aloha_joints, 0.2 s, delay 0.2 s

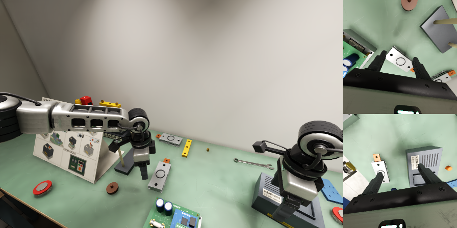R joints 108 56 -118 118 -86 74 -11, 386 -231 141, 0 1 -100, 94 -35 0, 95. L joints 93 43 -107 102 -91 75 -10, 440 180 100, 0 -1 -100, 94 35 0, 71. Torso joints 426. Base. Camera 129 17 524, 85 17 -50, 19 -98 0
[1.620, 0.747, -1.868, 1.786, -1.589, 1.301, -0.173, 0.64, 1.892, 0.976, -2.063, 2.053, -1.508, 1.288, -0.192, 0.86, 0.426, 0.000, 0.000, 0.000]

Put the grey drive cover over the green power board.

[1.620, 0.747, -1.868, 1.786, -1.589, 1.301, -0.173, 0.64, 1.857, 1.109, -2.068, 1.842, -1.505, 1.308, -0.457, 0.86, 0.426, 0.000, 0.000, 0.000]
